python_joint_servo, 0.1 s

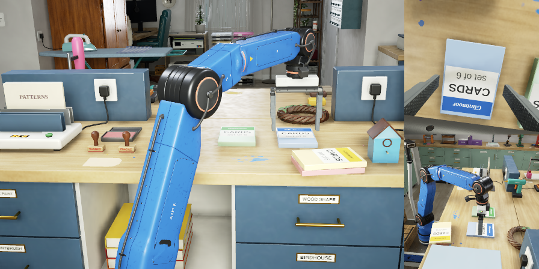R joints 36 18 69 0 92 144, 840 -489 925, 1 -1 -100, 0 100 -1, 128. Camera -629 -345 1364, 95 10 -30, 10 -99 -3
arm.servo_j([0.632, 0.311, 1.209, -0.002, 1.611, 2.514])
arm.gripper.move(0.128)

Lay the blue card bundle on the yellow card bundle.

arm.servo_j([0.635, 0.309, 1.243, -0.002, 1.578, 2.511])
